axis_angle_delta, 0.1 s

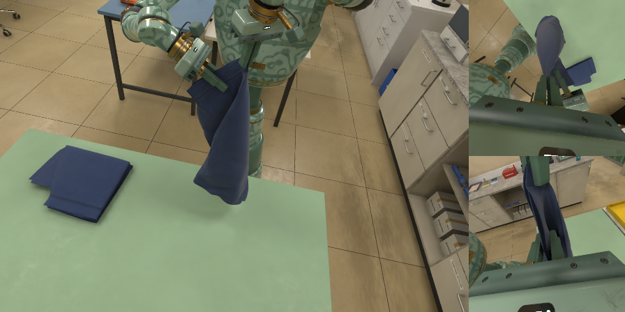R 479 -81 1326, 6 86 -51, 100 -8 -1, 14. L 493 -34 1411, -15 -13 -98, 65 -76 0, 4. Base. Camera 1115 -17 1756, -68 0 -74, -15 98 14

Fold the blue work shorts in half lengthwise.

right position: -0.1 -0.4 -0.5; rotation: -0.84 -0.33 -0.43 0.1
left position: 0.0 0.0 0.1; rotation: 0.30 0.23 -0.93 0.1; gripper: 0.0
base: 0.0 0.0 0.0
